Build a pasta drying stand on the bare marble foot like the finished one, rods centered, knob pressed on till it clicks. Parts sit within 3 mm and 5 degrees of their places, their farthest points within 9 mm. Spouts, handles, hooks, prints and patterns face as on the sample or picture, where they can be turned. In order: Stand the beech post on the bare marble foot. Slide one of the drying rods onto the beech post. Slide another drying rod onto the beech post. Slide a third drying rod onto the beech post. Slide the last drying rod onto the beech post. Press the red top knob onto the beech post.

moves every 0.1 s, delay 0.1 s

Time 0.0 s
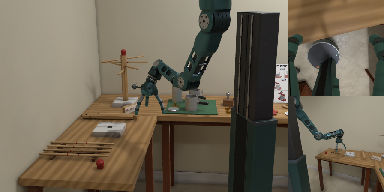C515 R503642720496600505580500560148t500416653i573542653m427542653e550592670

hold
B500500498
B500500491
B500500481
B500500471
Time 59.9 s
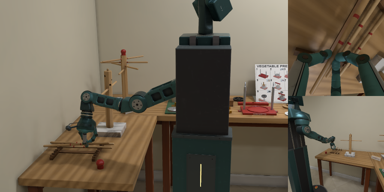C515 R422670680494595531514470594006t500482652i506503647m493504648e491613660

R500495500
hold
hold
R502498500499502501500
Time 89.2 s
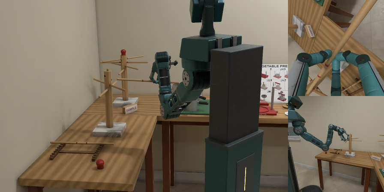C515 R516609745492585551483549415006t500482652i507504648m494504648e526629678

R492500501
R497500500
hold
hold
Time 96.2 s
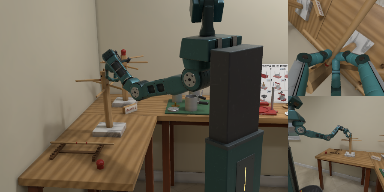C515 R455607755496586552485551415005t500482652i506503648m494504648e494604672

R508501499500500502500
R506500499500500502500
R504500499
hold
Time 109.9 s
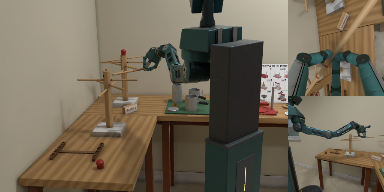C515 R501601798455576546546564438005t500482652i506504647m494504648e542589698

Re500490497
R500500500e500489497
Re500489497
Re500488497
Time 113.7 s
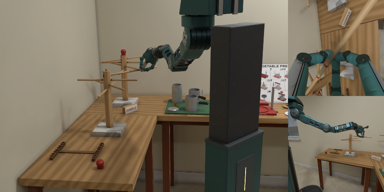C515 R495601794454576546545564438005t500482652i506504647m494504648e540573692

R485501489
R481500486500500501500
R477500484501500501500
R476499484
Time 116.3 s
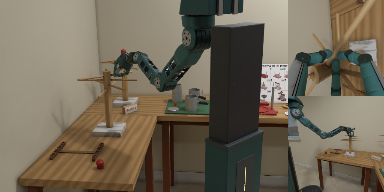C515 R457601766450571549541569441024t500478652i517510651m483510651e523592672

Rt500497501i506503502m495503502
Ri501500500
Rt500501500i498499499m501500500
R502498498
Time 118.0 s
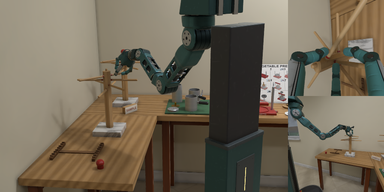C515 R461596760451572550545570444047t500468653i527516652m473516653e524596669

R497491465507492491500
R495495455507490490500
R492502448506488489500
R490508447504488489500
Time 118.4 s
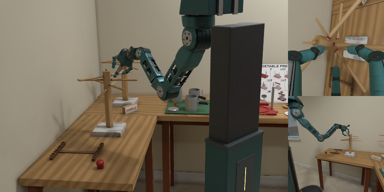C515 R460594742455573551561567458058t500462653i532519652m468519653e525603660

R489513448503487490500
R488517449502487491500
R489520450501487492500
R490523451499488493500
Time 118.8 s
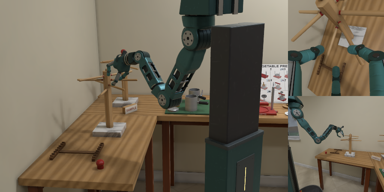C515 R456601720456577546576560474058t500462653i532519652m468519653e526609649

R490526452498488494500
R491529455497488495500
R493532456497488495500
R494534457495488495500
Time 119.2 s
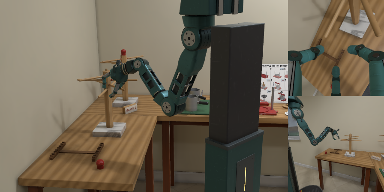C515 R452615697455582535585551488058t500462653i532519652m468519653e531614638

R495534458495489496500
R495535459495489496500
R495536459494489496500
R495536459494489496500
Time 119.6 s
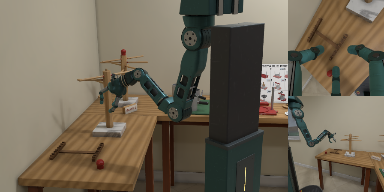C515 R451628681456587523589546497058t500462653i532519652m468519653e536617630

R496537459494489497500
R496537460494489497500
R496537461494490496500
R495538462494490496500
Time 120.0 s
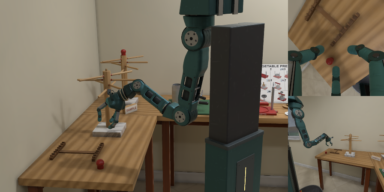C515 R450644664458590509591541508058t500462653i532519652m468519653e541619624

R495539462494491496500
R495539464495491497500
R494538468496492497500
R494534474496494497500
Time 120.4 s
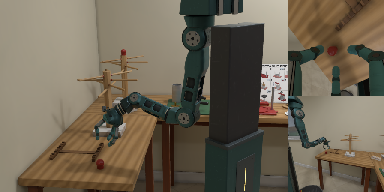C515 R448661648463593497592537517058t500462653i532519652m468519653e543619621

R494528481497496497500
R495522489
R496515495499499499500
R498508499
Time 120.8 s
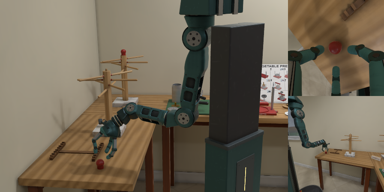C515 R446671642467594493592534519058t500462653i532519652m468519653e542619621

hold
hold
R500499500
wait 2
R497506499
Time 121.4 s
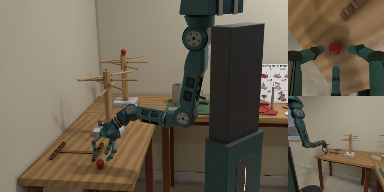C515 R446671642467594493592534519058t500462653i532519652m468519653e541619621

R494513498
R492518498
R492519499
R494517499
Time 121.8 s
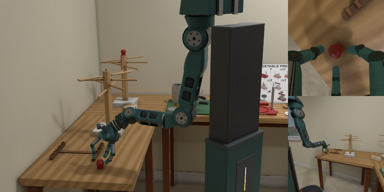C515 R444677641467594493592534519058t500462653i532519652m468519653e538618622

R496512500
R498506500
hold
hold
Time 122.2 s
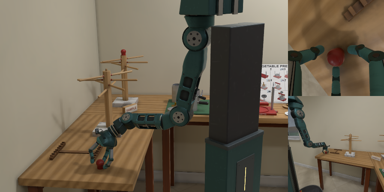C515 R442681641467594493592534519058t500462653i532519652m468519653e537618623

Rt500504500i498499500m503498500
Rt500509500i493496500m508495500
Rt500513500i490494500m511494500
Rt500513500i490494500m511493500
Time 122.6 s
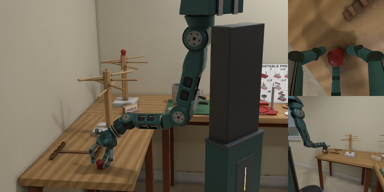C515 R442681641467594493592534519043t500471653i527515653m474515653e537618623

Rt500506500i491495500m505497500
Rt500502499i499499499m502499499
Rt500512495i487493494m515492493
Rt500521490i477487486m525485485
R500499500i477486487
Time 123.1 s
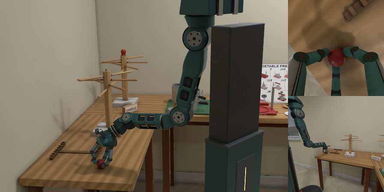C515 R442681641467594493592534519033t500476653i522513652m478512653e537618623

R500492500t500520490i476486486m525485485
R500484500t500521490
R500478500i475486486m526485485
R500475500t500522489m527484484
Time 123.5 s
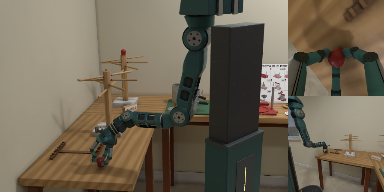C515 R442677641467594493592534519032t500477652i522512652m479512652e538618623

R500478500
R500485500
R500493500i474485485
Ri473485484m528484483
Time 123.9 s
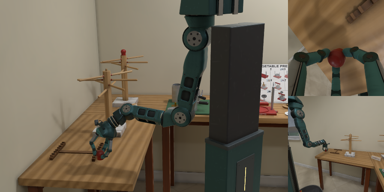C515 R442669641467594493592534519032t500477652i522512652m479512652e538618622

Rt500523488
Ri472484483m529483482
R500499501
R500494506500501500500
R500488512500502500500
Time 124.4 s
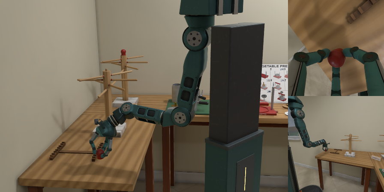C515 R442668642467594493592534519031t500477652i521512652m479512652e538618623

R501481521499503500500
R501475528498504499500
R501470534498506499500
R501466538499506499500
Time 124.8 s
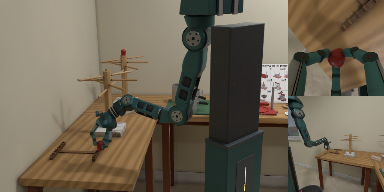C515 R442658653467594493593534512031t500477652i521512652m479512652e534617626

R501465539499506499500
R501464540499507499500
R502464539499507499500
R502463539499507499500
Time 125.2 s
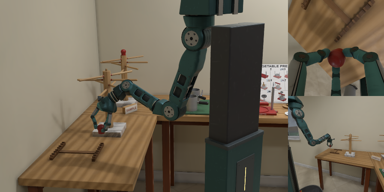C515 R442643670467594495594533503031t500477652i521512652m479512652e528614635

R502464539499507499500
R502464539500507499500
R502464539500507499500
R502464539499507499500
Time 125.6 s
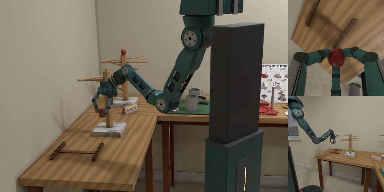C515 R442627687468595497595532493031t500477652i521512652m479512652e520608646

R502464539500507499500
R502465539500507499500
R501465540500507500500
R501465540500508500500
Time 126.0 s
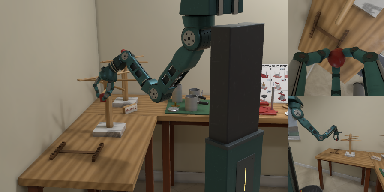C515 R443612704469595500594531483031t500477652i521512652m479512652e514598659

R501465540501508500500
R502466540501508499500
R501466541501508499500
R501467541501509500500
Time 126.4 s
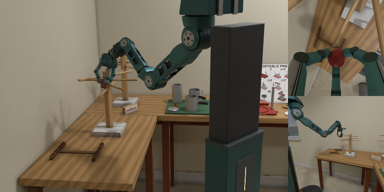C515 R443598721470595504591530472031t500477652i521512652m479512652e510585671

R501467541502509501500
R502467542502509501500
R502468542502509500500t500525487i471483482m530482480
R502469542503509500500t500527485i468482479m533481477
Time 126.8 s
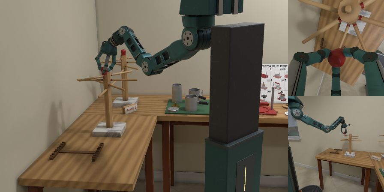C515 R443582741471595510586531459031t500477652i521512652m479512652e507569681

R501472542503510501500
R502478540503510501500
R502491532503508501500
R501504523503506501500
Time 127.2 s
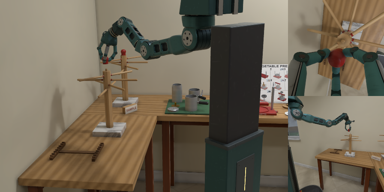C515 R443576757471594517580533450031t500477652i521512651m479512652e507553687

R501512512
R500513504
R499509500
hold
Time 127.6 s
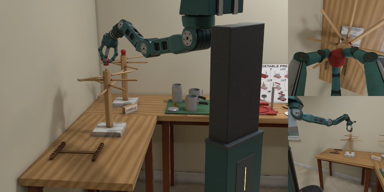C515 R443580759471594519579534449031t500477652i521512651m479512652e507553687

hold
hold
R501501500
R501503500
R501505501
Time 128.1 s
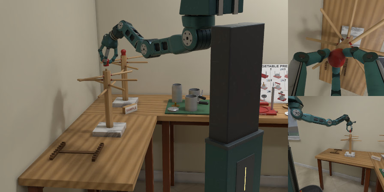C515 R443580759471594519579534449031t500477652i521512651m479512652e507554687

R500507501
R500509500
R500511499
R501511500
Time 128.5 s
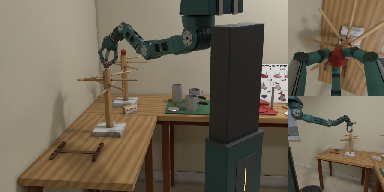C515 R443584759471594519579534449031t500477652i521512651m479512652e508556686

R501510501
R501510501
R501510501
R501510500
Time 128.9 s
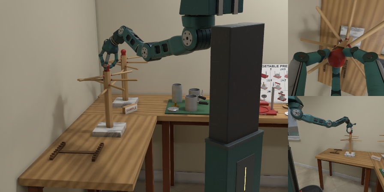C515 R443587759471594519579535449031t500477652i521512651m479512652e508558686

R500513500
R500515500
R500517500i469482480m532481479
R500518501498500499500
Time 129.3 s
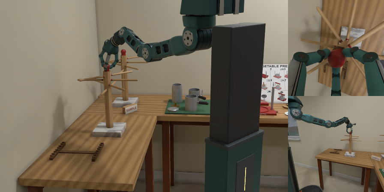C515 R444588759470593521578537449031t500477652i521512651m480512651e508559686

R499518501
hold
hold
R500512500
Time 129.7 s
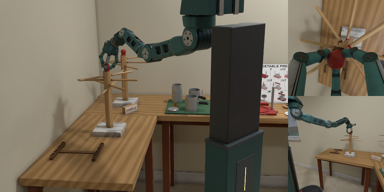C515 R443589759470593520578536449028t500477652i520511650m481511651e508559686

R501509500
R500505500
R500501501
R500497501
R500494500
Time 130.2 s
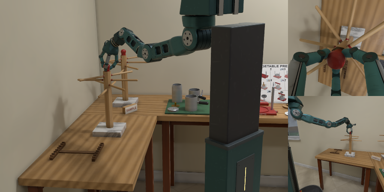C515 R443589759470594519578535449028t500477652i520511651m481511651e508558686

R500492500
R500491499
hold
hold
